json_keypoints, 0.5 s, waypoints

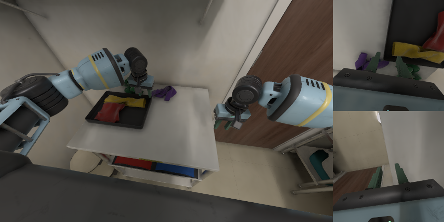R 481 -194 90, -1 0 -100, -4 100 0, 36. L 617 194 115, 18 2 -98, 5 100 3, 45. Base. Head 8 50. Camera 177 11 518, 64 9 -76, 15 -99 0
{"right": {"points": [482.1, -195.0, 210.0, 482.4, -222.4, 89.9, 480.4, -166.5, 90.1]}, "left": {"points": [594.6, 191.2, 232.9, 618.1, 226.4, 116.0, 615.0, 161.7, 113.9]}, "base": [0.0, 0.0, 0.000], "head": [0.146, 0.867]}

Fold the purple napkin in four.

{"right": {"points": [482.1, -195.1, 209.6, 482.3, -222.6, 89.5, 480.3, -166.6, 89.7]}, "left": {"points": [630.8, 140.2, 210.5, 660.8, 171.2, 93.9, 656.7, 106.6, 93.6]}, "base": [0.0, -0.1, 0.000]}
